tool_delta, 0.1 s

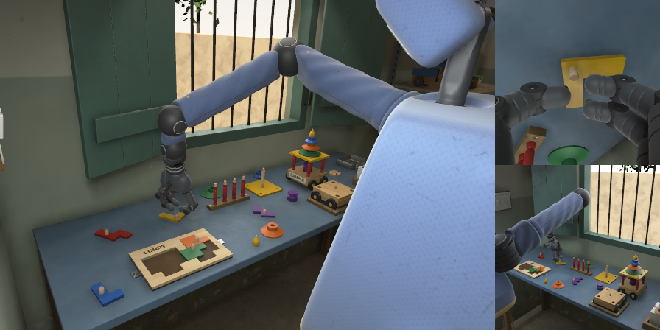R -216 579 1032, -3 96 27, -90 -14 41, 13, tips 0 -19 158, 15 16 160, -15 17 160. Camera 619, 2 36 93, 100 -5 0

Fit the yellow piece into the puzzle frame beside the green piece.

R501498503500500500501t500500500i500500500m500500500
